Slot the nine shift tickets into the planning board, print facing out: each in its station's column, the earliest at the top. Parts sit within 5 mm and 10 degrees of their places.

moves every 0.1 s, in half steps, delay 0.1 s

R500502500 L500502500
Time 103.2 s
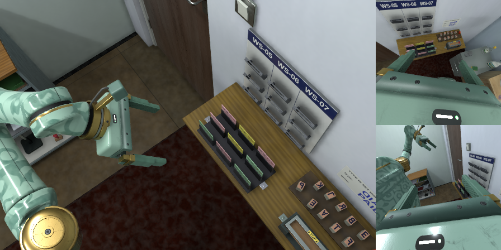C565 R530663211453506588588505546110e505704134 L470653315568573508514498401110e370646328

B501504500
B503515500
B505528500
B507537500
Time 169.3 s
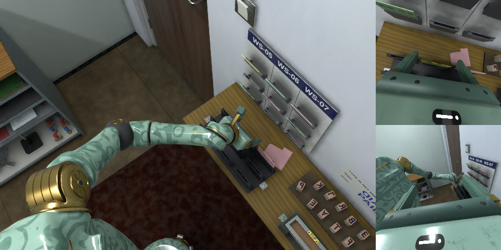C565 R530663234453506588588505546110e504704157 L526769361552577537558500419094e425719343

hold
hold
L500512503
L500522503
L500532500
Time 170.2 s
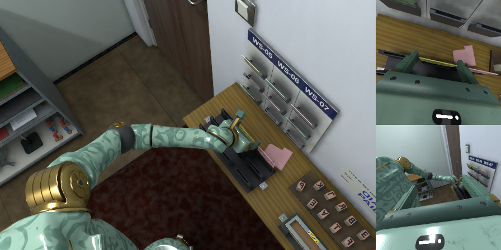C565 R530663234453506588588505546110e504704157 L526777362552577537558500419094e426720341

hold
hold
L498502501500500500486
Le498504497
hold
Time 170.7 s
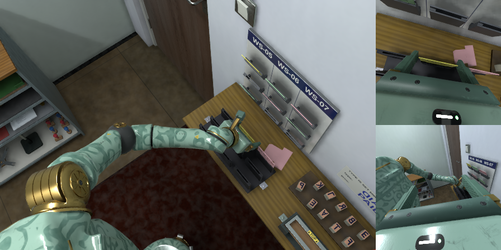C565 R530663234453506588588505546110e504704157 L526777362552577537558500419094e426720341

hold
hold
hold
L499488498
L499474498
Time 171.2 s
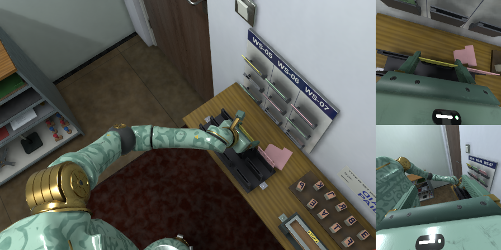C565 R530663234453506588588505546110e505704157 L526777362552577537558500419083e425721341

L500460500
L500450500
L502442499
L503440498
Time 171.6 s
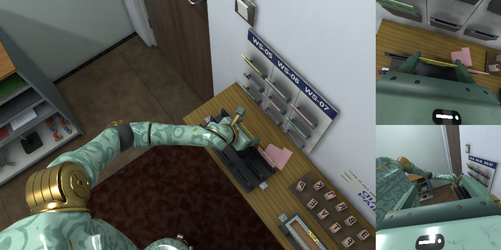C565 R530663234453506588588505547110e505704157 L526767362552577537558500419083e425718344

L515434490502500496500
L529432479504502489500e518500496
L546444468509502480500
L554464462512500473500
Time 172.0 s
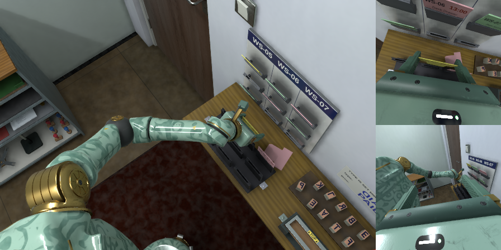C565 R530663234453506588588505547110e504704157 L530753359556573539558498418083e427718343

L559478461514500469500
L558486464514502469500
L561494467514502469500
L563498470510502471500
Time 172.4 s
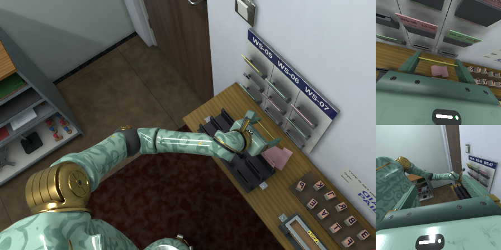C565 R530663234453506588588505547110e505704157 L543748351570555544557494418083e433723336

L558506480507502479500
L547512491504500489500
L531512504503500495500
L519512508
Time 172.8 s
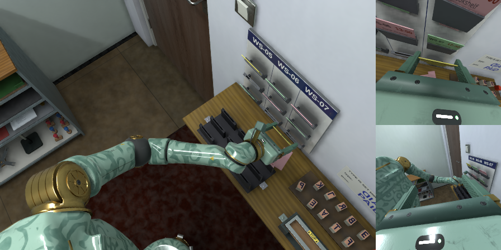C565 R530663234453506588588505546110e504704157 L554749347577544546555491417083e440724331

hold
L501504502
hold
hold
L502506503
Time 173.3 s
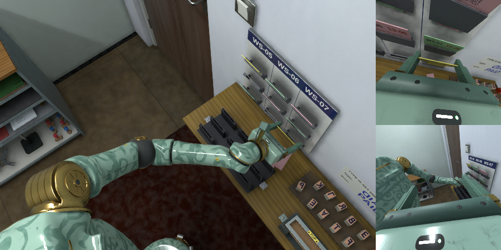C565 R530663234453506588588505546110e504704157 L556750348577543546555491417083e441724331

L505512506
L506512508
L505512506
L502512506
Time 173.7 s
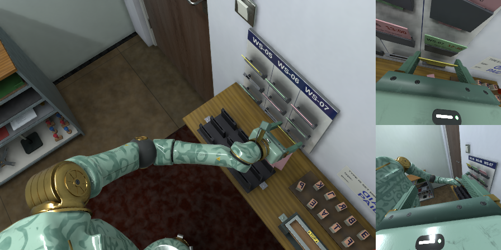C565 R530663234453506588588505546110e504704157 L557752350577543546555491417083e442723331

L501512507
L504516505502498503500
L508522501507496505500
L513532500508494507500
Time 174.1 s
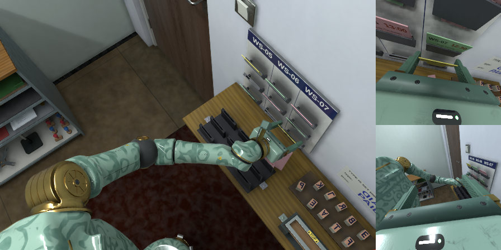C565 R530663234453506588588505546110e504704157 L558754351576544547556493417083e444723329

L518542504507494505500
L518544506505496503500
L513540507
L507526505
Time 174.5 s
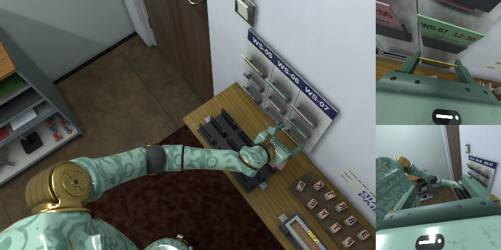C565 R530663234453506588588505546110e505704157 L561763351573544552558499419083e451723324

hold
hold
hold
L500504500500500500511
hold
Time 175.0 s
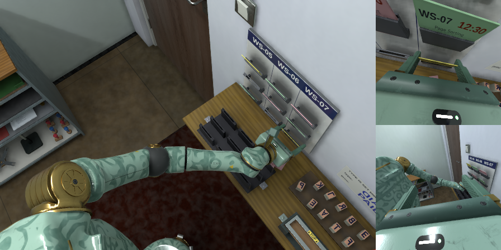C565 R530663234453506588588505546110e504704157 L562764352573544552558499419083e451723324

L500502500
hold
L497500500
L489498493
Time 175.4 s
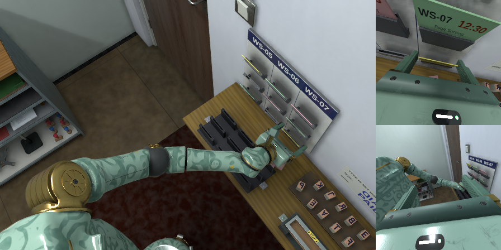C565 R530663234453506588588505546110e504704157 L562765352573544552558499419094e451723324

L479496486498500501500
L465492474495500509500
L454490468490500516500
L454492468486500521500
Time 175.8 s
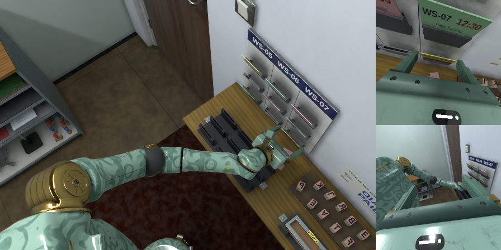C565 R530663234453506588588505547110e504704157 L556763348571548551559499419094e445725326

L456496473483500524500
L459502477480500526500
L457506478481502528500
L460520481484502525500e490506497
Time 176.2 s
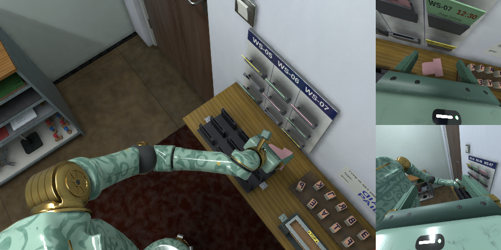C565 R530663234453506588588505547110e504704157 L548762343563563545559499419094e441726327

L466532486486500521500
L479532489490500513500
L488524494
L495516497
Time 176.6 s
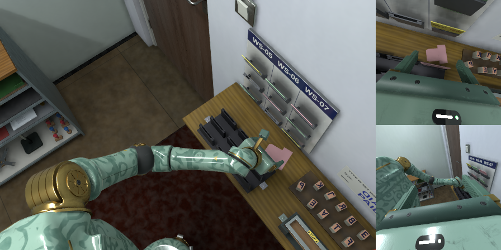C565 R530663234453506588588505546110e505704157 L541767340553576537558500419094e439727327

hold
L500502500
hold
L498502501
L498512501
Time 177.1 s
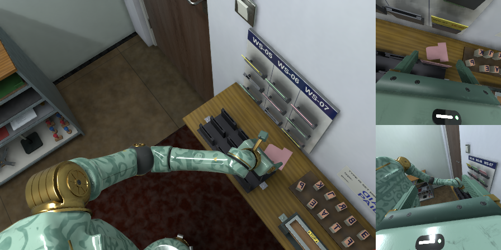C565 R530663234453506588588505546110e505704157 L541768340553576537558500419094e439727327

L498522501
L500532500
L500536500
L500530500
